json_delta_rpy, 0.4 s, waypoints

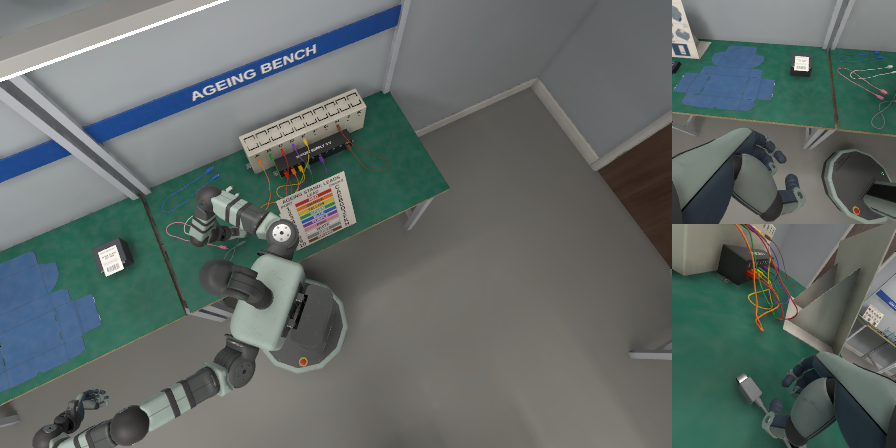R 343 -281 827, 11 -21 -97, -90 -44 0, 10, tips 15 23 90, 15 56 91, 6 37 63, -8 34 56. L 445 428 1145, -58 -42 -70, -81 18 56, 9, tips 14 -24 90, 14 -55 92, 5 -36 62, -9 -34 55. Base. Camera -172 76 2523, 7 -29 -95, -95 -31 2

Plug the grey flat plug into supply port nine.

{"right": {"position": {"x": 7.2, "y": -5.1, "z": -25.3}, "rotation": {"roll": -0.3, "pitch": 0.1, "yaw": -12.0}, "grip": 0.10, "thumb": {"thumb_x": 0.0, "thumb_y": 2.0, "thumb_z": -0.5}, "index": {"index_x": 0.0, "index_y": -1.4, "index_z": -0.5}, "middle": {"middle_x": 0.0, "middle_y": 0.0, "middle_z": 0.1}, "ring": {"ring_x": 0.0, "ring_y": 0.0, "ring_z": -0.4}}, "left": {"position": {"x": 0.2, "y": -0.2, "z": 0.0}, "rotation": {"roll": 0.1, "pitch": 0.0, "yaw": 0.0}, "thumb": {"thumb_x": 0.0, "thumb_y": -0.1, "thumb_z": 0.0}, "index": {"index_x": -0.1, "index_y": 0.4, "index_z": -0.1}, "middle": {"middle_x": -0.1, "middle_y": -0.1, "middle_z": 0.2}, "ring": {"ring_x": 0.0, "ring_y": 0.0, "ring_z": 0.1}}}
